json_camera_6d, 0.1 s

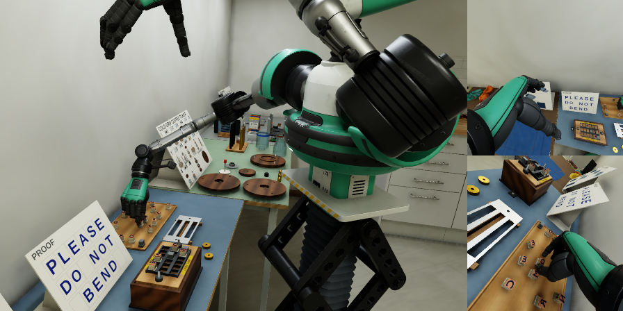R -310 213 1160, -4 95 30, -9 30 -95, 10, tips 15 29 124, 15 64 126, 6 43 74, -10 40 66, -21 38 59. L -135 -172 556, -17 78 60, 94 -5 34, 96, tips 15 12 123, 21 -106 124, 4 -106 125, -13 -107 122, -28 -104 102. Base. Camera 611, 6 -95 -31
{"right": {"position": [-0.310, 0.213, 1.160], "rotation": [0.995, 0.068, -0.070, -0.087, 0.298, -0.950], "gripper": 0.010, "thumb": [0.015, 0.029, 0.124], "index": [0.015, 0.064, 0.126], "middle": [0.006, 0.043, 0.074], "ring": [-0.010, 0.040, 0.066], "little": [-0.021, 0.038, 0.059]}, "left": {"position": [-0.135, -0.172, 0.556], "rotation": [-0.294, -0.621, 0.726, 0.940, -0.052, 0.337], "gripper": 0.096, "thumb": [0.015, 0.012, 0.123], "index": [0.021, -0.106, 0.124], "middle": [0.004, -0.106, 0.125], "ring": [-0.013, -0.107, 0.122], "little": [-0.028, -0.104, 0.102]}, "base": [0.000, 0.000, 0.000]}

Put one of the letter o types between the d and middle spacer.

{"right": {"position": [-0.310, 0.216, 1.162], "rotation": [0.995, 0.069, -0.070, -0.087, 0.299, -0.950], "gripper": 0.005, "thumb": [0.015, 0.032, 0.124], "index": [0.015, 0.060, 0.125], "middle": [0.006, 0.043, 0.074], "ring": [-0.010, 0.040, 0.066], "little": [-0.021, 0.039, 0.059]}, "left": {"position": [-0.135, -0.172, 0.556], "rotation": [-0.294, -0.621, 0.726, 0.940, -0.052, 0.337], "gripper": 0.096, "thumb": [0.015, 0.012, 0.123], "index": [0.021, -0.106, 0.124], "middle": [0.004, -0.106, 0.125], "ring": [-0.013, -0.107, 0.122], "little": [-0.028, -0.104, 0.102]}, "base": [0.000, 0.000, 0.000]}
